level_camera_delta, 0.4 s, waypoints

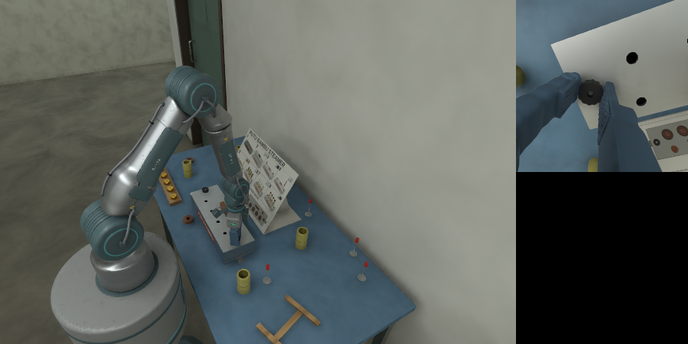R -71 919 829, -1 100 0, 11 0 99, 27. Base. Camera 1009, 1 60 80, 100 -1 0

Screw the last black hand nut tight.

R512500494500597499473
